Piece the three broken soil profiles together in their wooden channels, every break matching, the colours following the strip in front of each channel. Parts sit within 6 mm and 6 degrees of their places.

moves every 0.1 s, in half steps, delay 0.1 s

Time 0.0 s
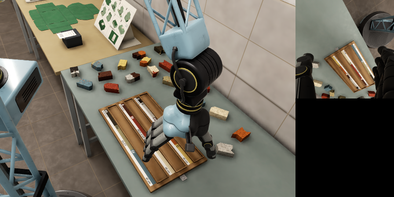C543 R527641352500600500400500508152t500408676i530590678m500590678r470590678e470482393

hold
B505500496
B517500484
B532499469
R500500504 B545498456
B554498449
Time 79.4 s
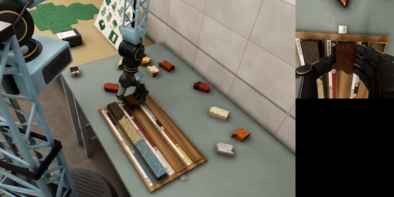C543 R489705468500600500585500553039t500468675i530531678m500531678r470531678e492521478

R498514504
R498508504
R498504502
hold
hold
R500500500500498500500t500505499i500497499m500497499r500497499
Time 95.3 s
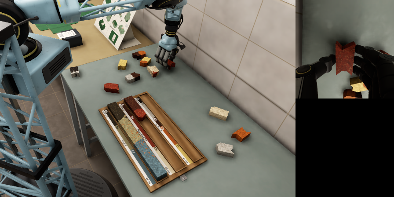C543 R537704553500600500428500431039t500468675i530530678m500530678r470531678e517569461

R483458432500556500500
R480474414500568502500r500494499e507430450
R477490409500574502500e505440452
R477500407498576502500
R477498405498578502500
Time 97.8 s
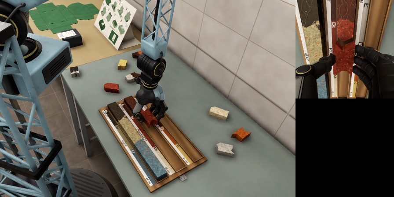C543 R509697435501600500586500551039t500468675i530530678m500530678r470531678e506514441

R500500500
R498514504
R495534506
R495542506
R498536504
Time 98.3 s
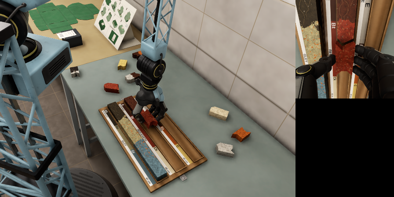C543 R509699436501600500586500552039t500468675i530530678m500530678r470531678e507517443

R498526502
R498520504
R498514504
R498506504
R498502502
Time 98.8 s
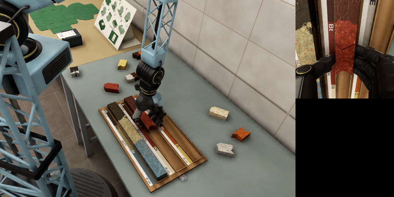C543 R508708437500600499586500552039t500468675i530530678m500530678r470531678e510525447

R498502502
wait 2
Rt500508498i500496499m500496499r500496499
R498500502t500502500i500499500m500499500r500499500
Rt500499500i500501500m500501500r500501500
hold
Rt500499500i500501500m500501500r500501500
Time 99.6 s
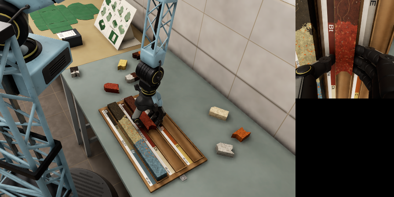C543 R508708437501600499586500552042t500466676i530531678m500531678r470532678e510525448

Ri500501500m500501500r500501500
R500498500t500497500i500504500m500504500r500504500
R500484500t500492500i500507500m500507500r500507500
R500464500t500490500i500509500m500509500r500509500
R496450504t500493500
R491448511500496500500
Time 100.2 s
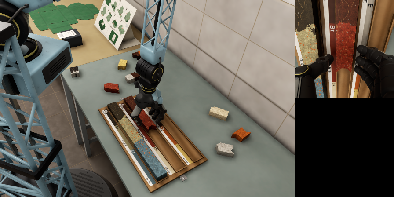C543 R508703437501600499586500552058t500458676i530539678m500539678r470540678e509521446

R479462532500488500500
R463480553500478500500
R446494575500470500500
R435498590500466500500e452500596
R430500596500462500500
